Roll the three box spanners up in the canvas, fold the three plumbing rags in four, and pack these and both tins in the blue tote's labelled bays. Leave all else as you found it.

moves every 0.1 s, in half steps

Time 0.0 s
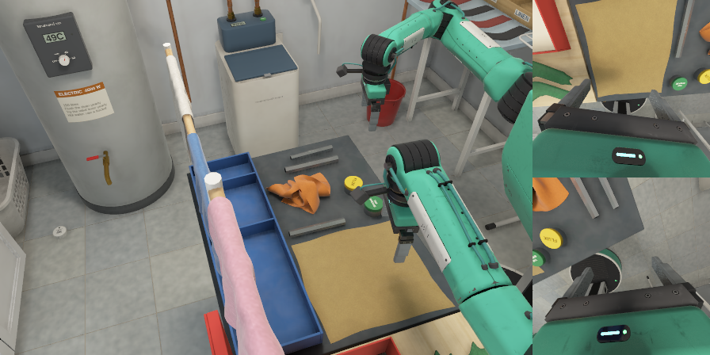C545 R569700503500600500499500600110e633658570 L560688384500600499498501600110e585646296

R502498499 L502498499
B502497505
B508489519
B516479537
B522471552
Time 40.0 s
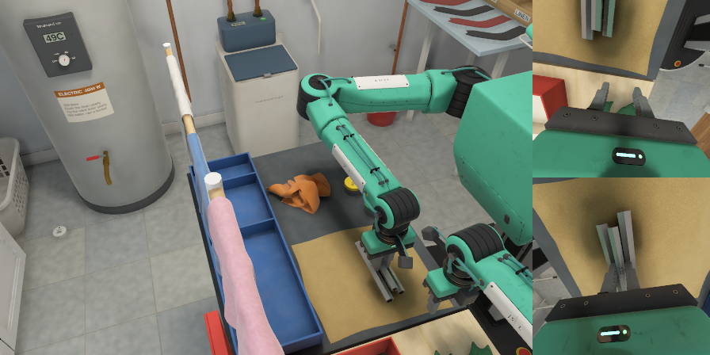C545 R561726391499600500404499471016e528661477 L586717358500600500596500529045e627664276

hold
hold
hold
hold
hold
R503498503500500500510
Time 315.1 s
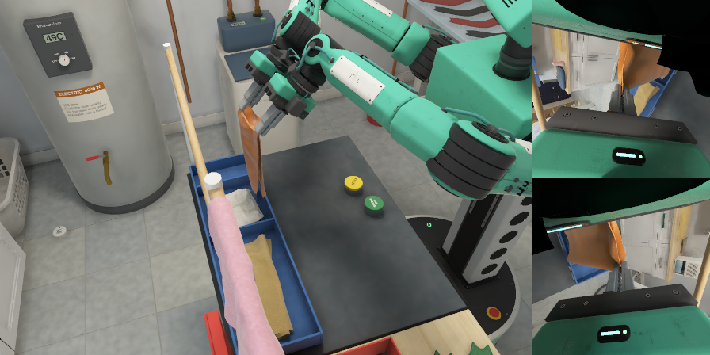C545 R481653456436570468435429473004e534625563 L490655434433571477565571528003e575615367

R495500497 L499500498500498500500
R488504494500494500500 L492502496500494500500
R481508492500492500500 L486504496500492500500
R478510492500492500500 L485504494500492500500
R480510491500492500500 L488504494500492500500
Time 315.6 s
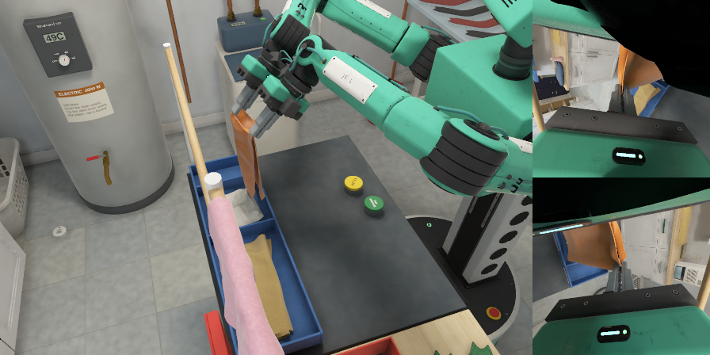C545 R477655454439571465436429469004e532628563 L487656433435571473564570531003e574616370

R482510491498490501500 L489504496500490500500
R484512493498490501500 L490506498500490500500
R485516494500492500500 L492512496498492501500
R489520493 L492518496
R495522494501498502500 L495522497500498500500
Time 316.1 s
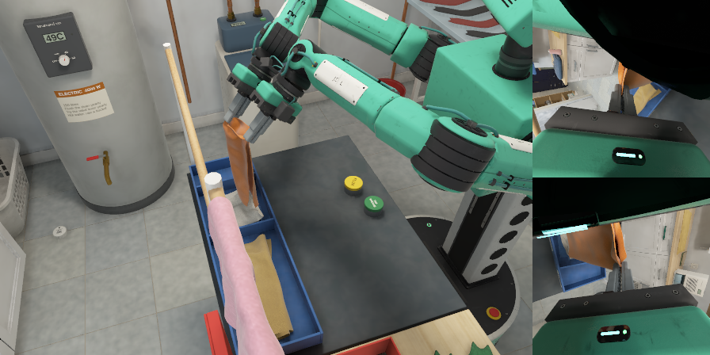C545 R472660452441571461439429465004e530632563 L483660432437571468562571535003e571617373

R497524497 L499524496e494510502
R499526498500498500500 L500524497
R497524497e496508498 L497522497
R495522497500502500500 L492522496500502500500
R493520495500506500500 L489522493502504499500
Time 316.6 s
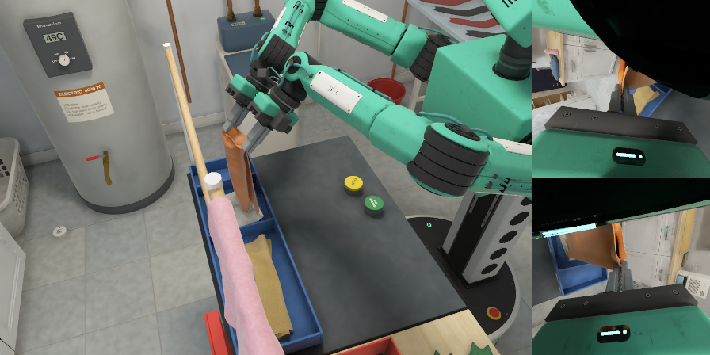C545 R470667452441571461439429465004e530634562 L482666432437571469562570535003e570620373

R492520496502508499500 L487520493502506499500
R491520495502506499500 L487518493502506499500
R489518496502506499500 L485518494502508499500
R489516496502508499500 L484518493500508500500
R489516496500508500500 L485518491500506500500
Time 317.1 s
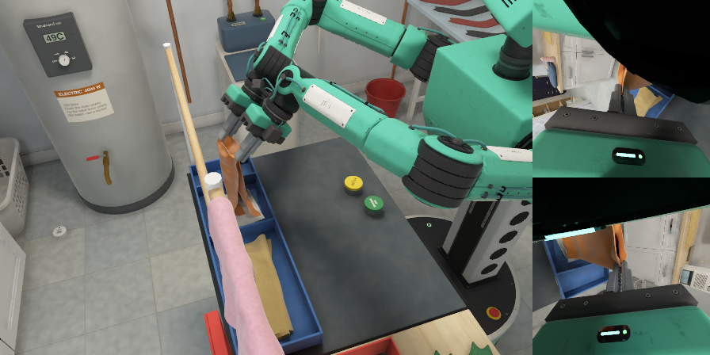C545 R467672451440572466435431468004e528636559 L477672430436572474565569531003e568625371

R491516495500506500500 L485516491500506500500
R489516496502506499500 L484514493502506499500
R488516494502506499500 L482516494502506499500
R488516494500506500500 L484516493503506500500
R489516496500506500500 L485516494501506502500
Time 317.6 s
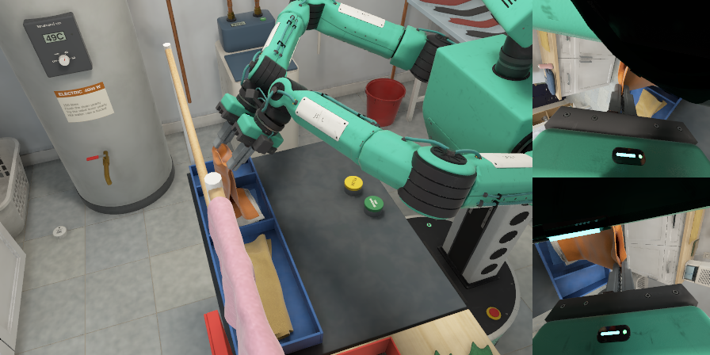C545 R463677450439573469433431472003e526638556 L472677428435573478567568528003e567629369

R492512496 L491510495500504500500
R497506497500504500500 L495506497500504500500
R502502499500502500500
hold
hold
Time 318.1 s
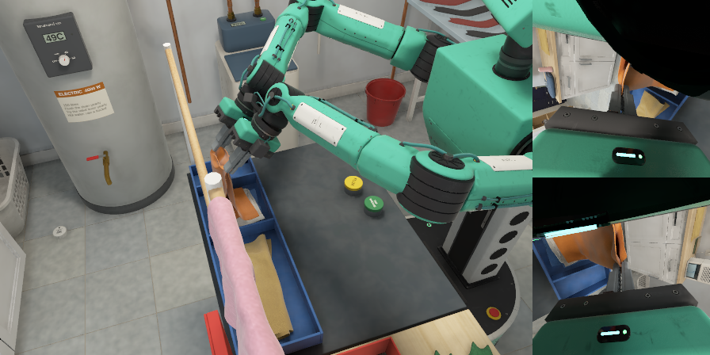C545 R462679449438573470432432473003e525639554 L470679428435573479568568527003e566631369

hold
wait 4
R500500497 L500502497
R496504495 L497506497e497502505
R491512492502498499500 L492512493499498498500
R487518493 L488514492
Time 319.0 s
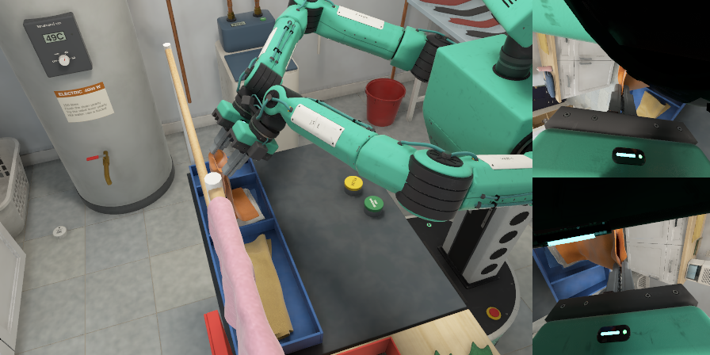C545 R460681448439573470432432472003e524639553 L469681427436573478568568527003e566631370

R484522493500498500500e493510485 L485520491502498499500
R484522490500498500500 L485520491502498499500
R486520489500498500500 L488520492502498499500
R487522490 L488518492500498500500
R485520491500498500500 L487518490500498500500
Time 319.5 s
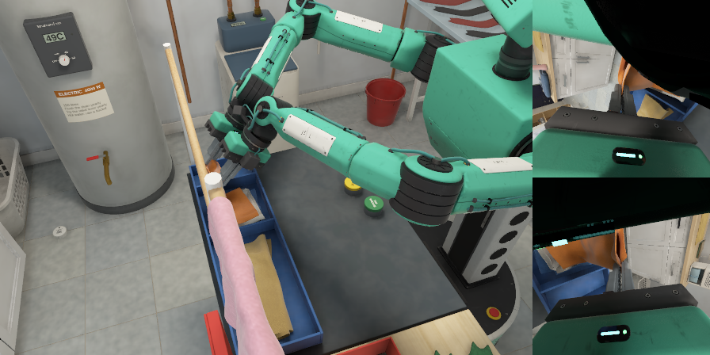C545 R455688446440574469432432471003e523642550 L464686425437574478569567529003e564635371

R485520491500498497500 L485520491500498500500
R485522491 L485522491502498499500
R484522490502498499500 L485522491
R484522490 L487520490502498499500
R487522490 L487522490
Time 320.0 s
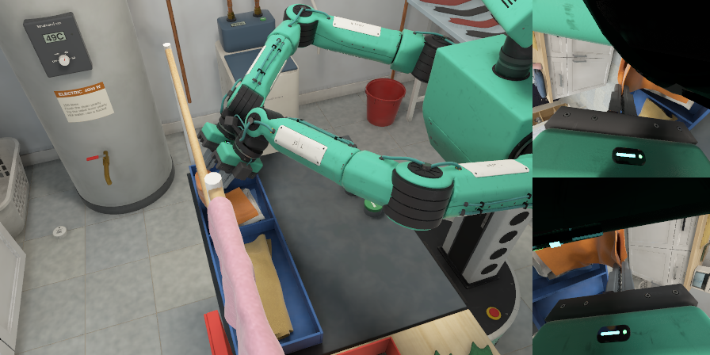C545 R450694444442575469432434469003e521646546 L460693423438575477569566531003e562640372

R485522491500500497500 L485522491
R485520491 L487522493500500497500
R485522491502498499500 L488522492e490516513
R489520493 L491522492502498499500
R504514499500498500500 L505514496
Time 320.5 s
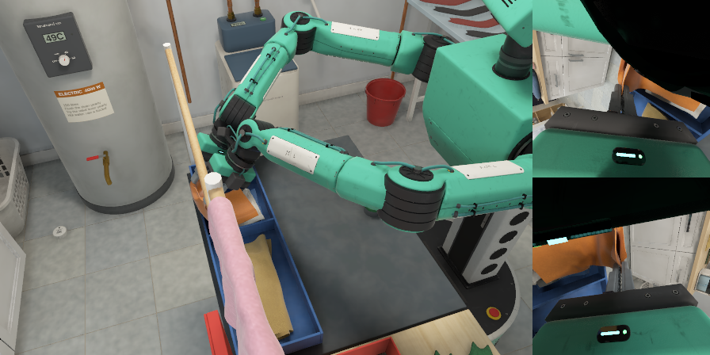C545 R446700442443576469431435468003e519649542 L456699421440577477570564532003e560644374

R521510504 L521508504500498500500
R529504507500498500500e502496509 L529502507
R530500509 L532500508500498500500
R529500507 L532500508
R529502507500498500500 L532502510500498500500
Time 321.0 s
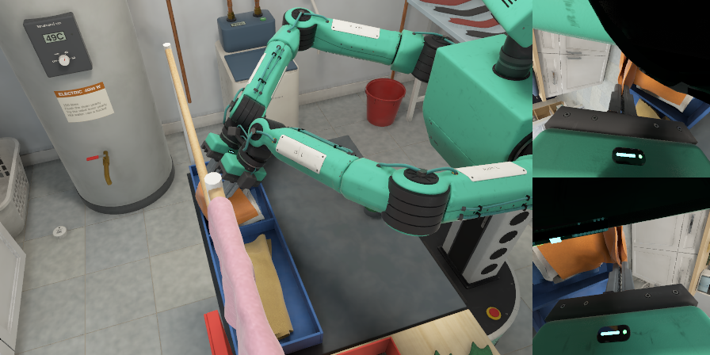C545 R453702444444576468431435467003e520649546 L462700423440577477569564533003e561643371

R528506509 L530506509
R528508509500498500500 L530508509e502496499
R529510507 L529510507502498499500
R528510509502498499500 L529510507
R528512509 L528514509500498500500
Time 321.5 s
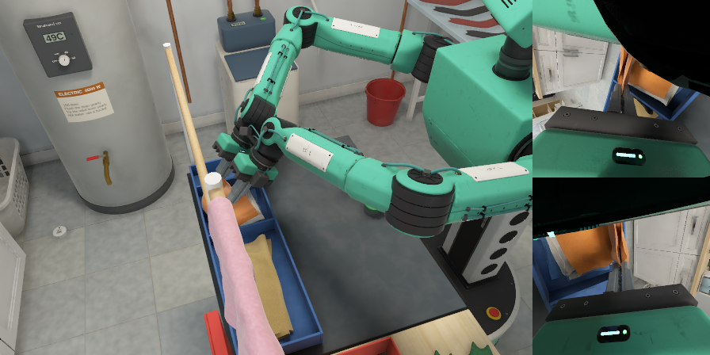C545 R460705446445577467432436466003e521650551 L470703425441577476569564534003e562642370

R526516507500498500500 L528516509
R523518507498498501500 L525518508498498501500
R521518506 L523518507
R521520506498498501500 L522520508500498500500
R521520506 L522520505498498501500
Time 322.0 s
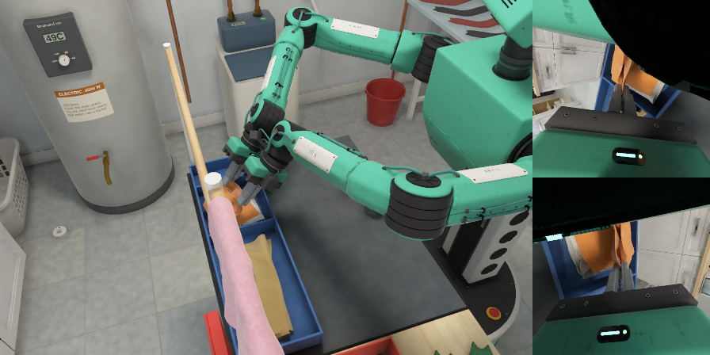C545 R466710448445576465433435465003e522652555 L476709428441576474568565535003e562643369

R521520506500498503500e502504509 L521520506
R519520505e500508503 L521520506
R518522503500500503500e498516501 L519522505500500503500
R517524505e498518501 L518524503
R514518504e500512503 L513518503
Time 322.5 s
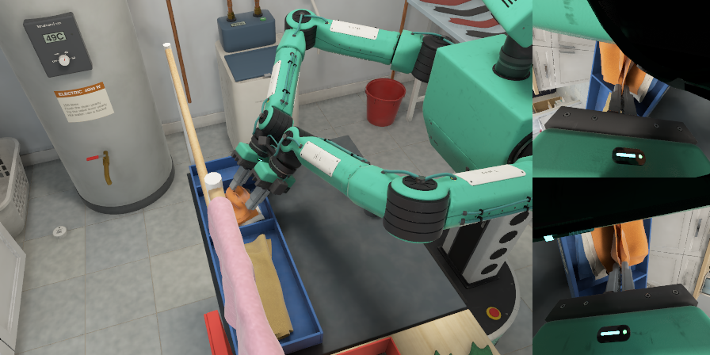C545 R470717450443575465434434465003e523655557 L481715429439575473567566534003e561645369

R510510502498500501500e499510498 L508508501
L506502501498500501500
hold
hold
hold
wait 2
